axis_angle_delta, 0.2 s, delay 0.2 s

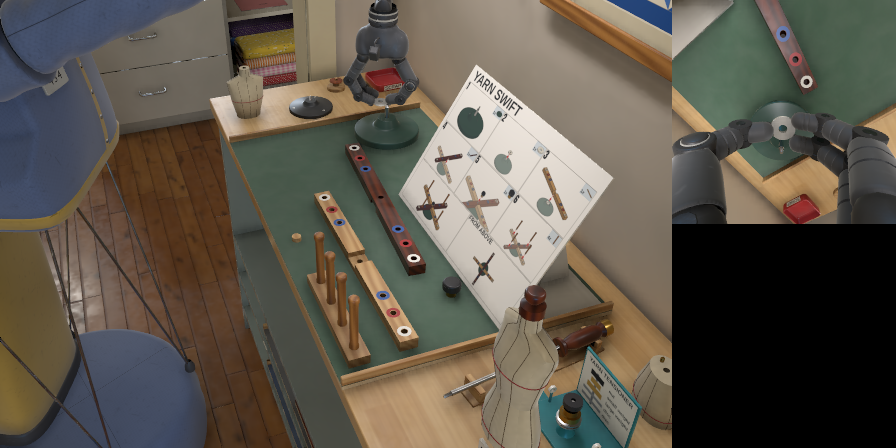R 724 248 124, -2 -1 -100, -97 25 2, 19, tips 0 -24 159, 15 18 161, -15 17 161. Camera 760 -1192 862, -8 80 -60, 100 8 -2

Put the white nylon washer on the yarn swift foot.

position: 1.1 5.8 -0.1; rotation: 0.04 -0.12 0.99 5.4; gripper: 0.4; thumb: 0.0 0.4 -0.1; index: 0.0 -0.3 -0.1; middle: 0.0 -0.3 -0.1
